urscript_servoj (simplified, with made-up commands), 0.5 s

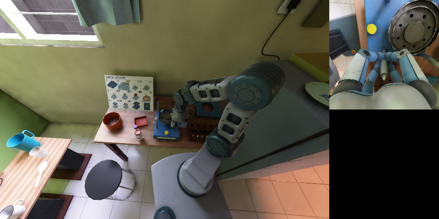R joints 56 -86 1 139 0 40 86, 372 -9 123, 0 0 -100, 56 -83 0, 9, tips 0 -14 155, 14 0 156, 0 14 156, -14 0 156. Torso joints 483. Base. Head -11 52. Camera 14 149 771, 60 -12 -79, -19 -98 0
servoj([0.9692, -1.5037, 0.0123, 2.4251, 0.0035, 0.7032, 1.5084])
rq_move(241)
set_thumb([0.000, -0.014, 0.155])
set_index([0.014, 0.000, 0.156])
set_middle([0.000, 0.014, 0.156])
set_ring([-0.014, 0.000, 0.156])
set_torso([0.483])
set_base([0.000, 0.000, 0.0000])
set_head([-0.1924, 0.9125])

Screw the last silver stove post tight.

servoj([0.9420, -1.4756, -0.0016, 2.4405, 0.0038, 0.7041, 1.9740])
rq_move(255)
set_thumb([0.000, 0.001, 0.147])
set_index([-0.011, 0.000, 0.139])
set_middle([0.000, -0.011, 0.140])
set_ring([0.011, 0.000, 0.139])
set_base([0.000, 0.000, 0.0002])
set_head([-0.1898, 0.9117])
